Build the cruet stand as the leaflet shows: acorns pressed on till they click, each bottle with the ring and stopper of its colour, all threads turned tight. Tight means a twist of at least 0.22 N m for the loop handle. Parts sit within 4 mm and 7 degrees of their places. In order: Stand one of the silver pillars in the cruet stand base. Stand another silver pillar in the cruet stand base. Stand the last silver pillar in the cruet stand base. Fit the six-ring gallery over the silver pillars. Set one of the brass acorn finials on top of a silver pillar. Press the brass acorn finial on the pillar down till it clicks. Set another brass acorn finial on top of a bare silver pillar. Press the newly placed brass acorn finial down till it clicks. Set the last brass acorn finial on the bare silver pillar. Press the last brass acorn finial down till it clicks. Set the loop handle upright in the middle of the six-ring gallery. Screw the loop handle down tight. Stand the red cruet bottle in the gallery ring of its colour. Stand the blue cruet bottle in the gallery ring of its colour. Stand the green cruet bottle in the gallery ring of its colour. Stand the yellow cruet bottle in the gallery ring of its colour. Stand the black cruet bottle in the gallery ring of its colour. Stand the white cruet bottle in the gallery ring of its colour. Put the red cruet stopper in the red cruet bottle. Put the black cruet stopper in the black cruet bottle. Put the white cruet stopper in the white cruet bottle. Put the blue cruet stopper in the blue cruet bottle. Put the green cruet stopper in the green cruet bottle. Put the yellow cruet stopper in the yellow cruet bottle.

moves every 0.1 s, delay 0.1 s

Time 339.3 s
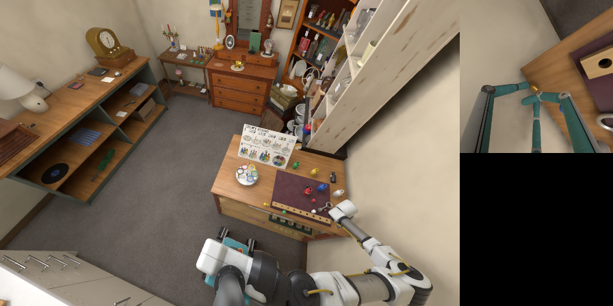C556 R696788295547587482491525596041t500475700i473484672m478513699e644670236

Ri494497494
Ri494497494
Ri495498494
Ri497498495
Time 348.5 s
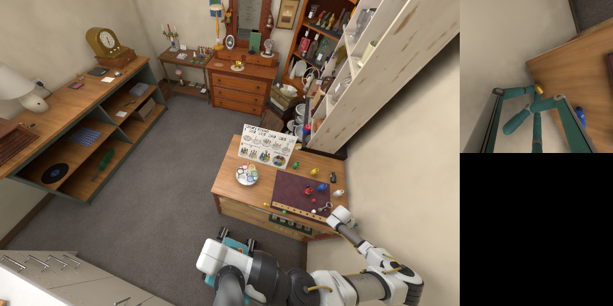C556 R704792294560579487480531593026t500492700i462478622m495506699e643674236

R493497500501505504500t500497500m501500500
R492497501502506505500t500499499m504500499
R490497502502507506500t500501499
R489496503502507507500
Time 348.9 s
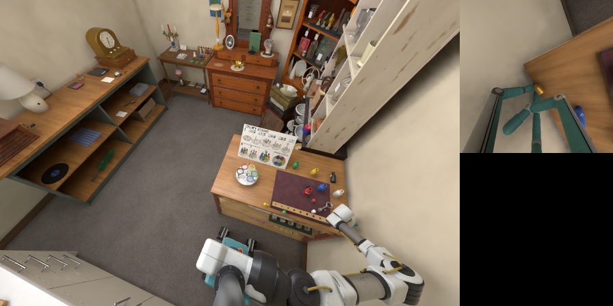C556 R702792294554582484485528595031t500490700i462478622m490505701e643673236

R486496503502508507500t500503499
R483496504503508508500t500505498
R480497505503509508500t500507497
R485497504503509508500
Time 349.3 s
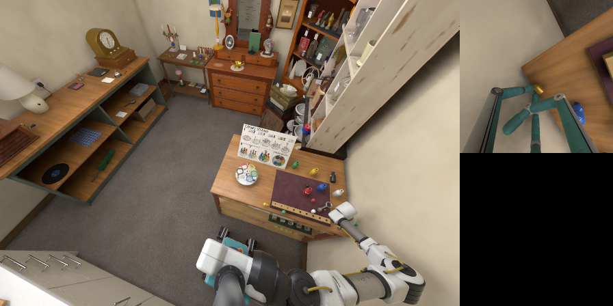C556 R697792295547587482491525596027t500493699i462478622m493504700e642673238

R489498503503509507500
R491498503503509507500
R491498503504509507500
R491498503504508507500
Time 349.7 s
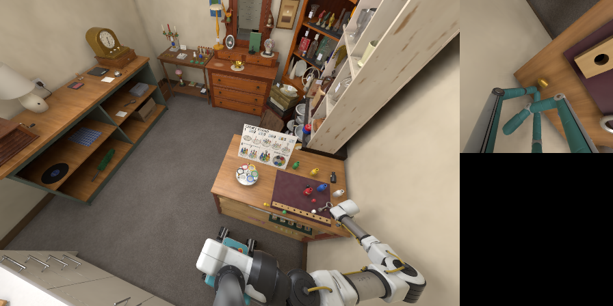C556 R694792296537591481500520598025t500495698i462478622m495505699e643672238

R491499503503507506500
R492499503503507505500
R493499502502506504500
R494499502502505503500
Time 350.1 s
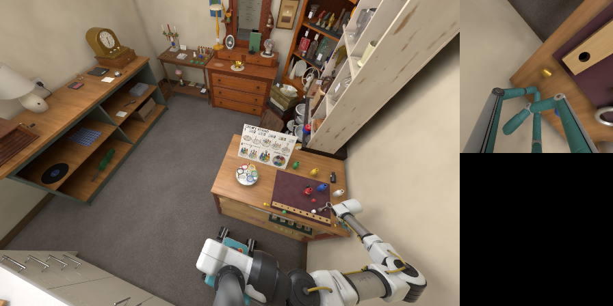C556 R692792297530594482506517598025t500495698i462478622m495505699e643672238

R495499501502503503500
R496499501501503502500
hold
hold
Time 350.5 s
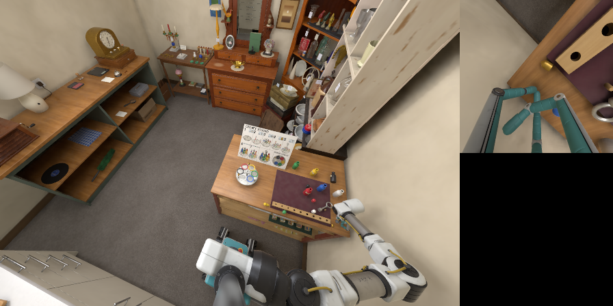C556 R690792298526595482510516598025t500495698i462478622m495505699e643672238

hold
R498486499500497502500t500492502i507505533m493502501
R498473499500493504500t500486502i549529576m486506501
R498462498499482511500t500487501i553531567m486506500
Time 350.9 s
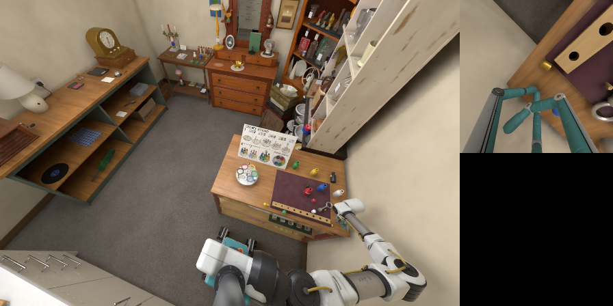C556 R690790298525595482509516598028t500490699i465480645m492506700e643670236

R494461497499471518500m493504500
R484471495499460524500i517509507m499501500
R473485494501454527500e500491487
R467498493504453526500e500495491
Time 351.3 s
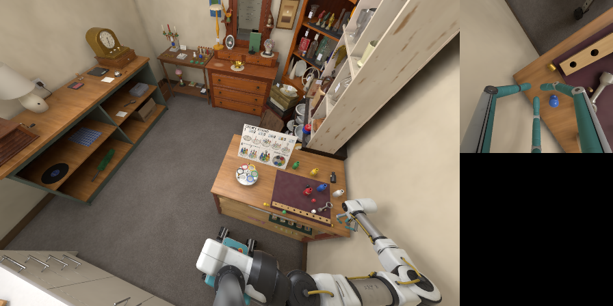C556 R685779297507599488466514593028t500480699i517510699m482511700e644666230

R469506494506457523500
R477511496506466518500
R486512497505476512500
R493509499503487507500
